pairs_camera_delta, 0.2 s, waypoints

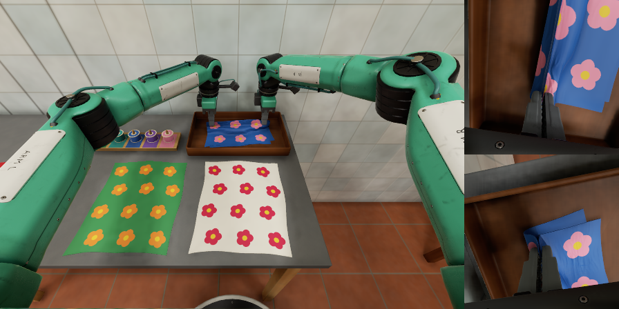R 126 -133 767, 1 70 72, 0 72 -70, 3. L -80 -129 768, -1 70 72, 1 72 -70, 2. Base. Head 0 46. Camera 512, 0 -69 -72

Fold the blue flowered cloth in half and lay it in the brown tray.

R: position x=+0 y=-2 z=+20 rotation rx=+0.3 ry=+0.1 rz=-0.1 grip=-3 | L: position x=-1 y=-1 z=+20 rotation rx=+0.3 ry=-0.2 rz=+0.1 grip=-2 | base forward=+0 left=+0 turn_left=+0.0
